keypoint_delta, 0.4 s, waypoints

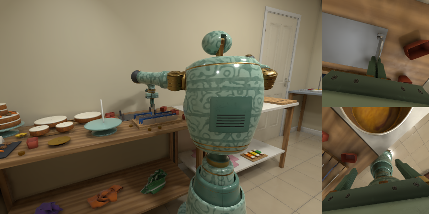R 342 192 1129, 0 100 0, 100 0 -9, 110. L -87 293 1343, 0 100 0, 91 0 42, 3. Base. Camera 1222, -1 22 97, 100 3 0

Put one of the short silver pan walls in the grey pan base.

R500500500 L500504499496500496504500500 B500500500
